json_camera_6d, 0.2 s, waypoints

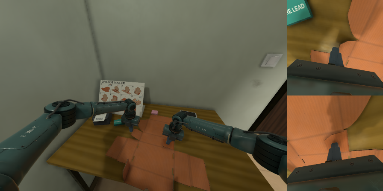R 155 296 607, -16 84 52, 94 28 -17, 0. L -85 237 658, -1 87 49, 96 15 -24, 0. Base. Head 11 29. Camera 574, 0 -87 -49
{"right": {"position": [0.155, 0.296, 0.607], "rotation": [0.289, -0.460, 0.840, 0.944, 0.284, -0.169], "gripper": 0.000}, "left": {"position": [-0.085, 0.237, 0.658], "rotation": [0.282, -0.468, 0.838, 0.959, 0.150, -0.239], "gripper": 0.000}, "base": [0.000, 0.000, 0.000], "head": [0.184, 0.509]}

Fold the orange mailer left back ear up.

{"right": {"position": [0.154, 0.304, 0.612], "rotation": [0.288, -0.457, 0.842, 0.944, 0.285, -0.168], "gripper": 0.000}, "left": {"position": [-0.058, 0.225, 0.644], "rotation": [0.285, -0.464, 0.839, 0.959, 0.140, -0.248], "gripper": 0.000}, "base": [-0.001, 0.000, 0.000], "head": [0.184, 0.509]}
